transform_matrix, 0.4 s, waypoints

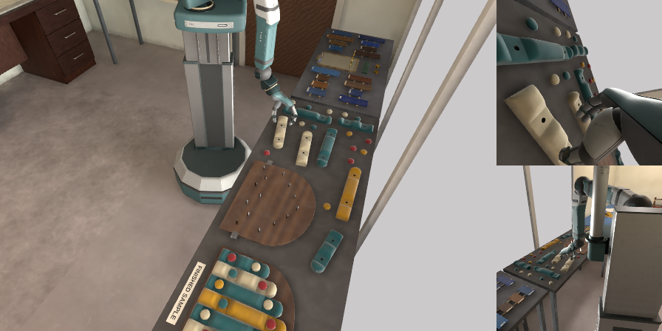R 376 385 70, 41 -6 -91, 18 98 2, 57, tips 15 11 124, 21 82 125, 4 83 125. Base. Camera 1493 226 997, -67 0 -74, -2 100 2
matrix: -0.896 0.179 0.407 0.376 0.170 0.984 -0.060 0.385 -0.411 0.016 -0.911 0.070; gripper: 0.057; thumb: 0.015 0.011 0.124; index: 0.021 0.082 0.125; middle: 0.004 0.083 0.125
base: 0.000 0.000 0.000

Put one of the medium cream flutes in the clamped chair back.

matrix: -0.896 0.180 0.407 0.376 0.171 0.984 -0.060 0.382 -0.411 0.016 -0.912 0.028; index: 0.021 0.083 0.125
